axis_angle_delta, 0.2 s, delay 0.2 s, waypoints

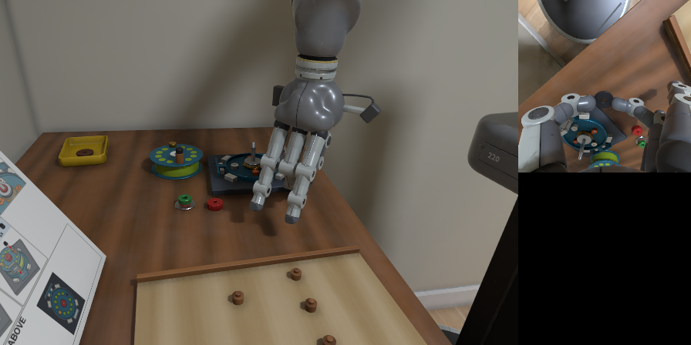R 380 -191 846, 1 0 -100, 74 68 0, 25, tips 0 -27 158, 30 110 168, 0 22 160, -30 107 171. Base. Camera 639 310 1143, -30 -84 -46, -95 32 5

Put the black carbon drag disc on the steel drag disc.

position: 2.6 -6.3 3.4; rotation: 0.00 0.00 1.00 35.0; gripper: 1.0; thumb: 0.0 0.3 -0.1; index: 0.0 -0.9 0.5; middle: 0.0 -0.5 -0.2; ring: 0.0 0.4 -0.2
base: 0.0 0.0 0.0
